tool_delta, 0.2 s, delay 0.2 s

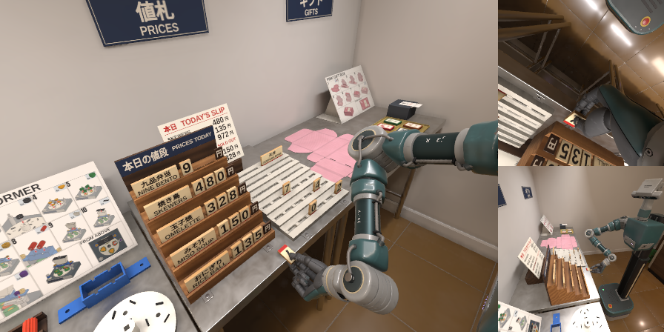R 68 543 373, -63 12 77, 7 99 -9, 4, tips 16 38 123, 24 56 125, 6 57 124, -9 41 57, -22 41 51. Base. Camera 519, -5 54 84, 100 9 0

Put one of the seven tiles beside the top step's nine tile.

R499477498499505507496t502514495i498492497m499494498r499503498l500501499 B500500500
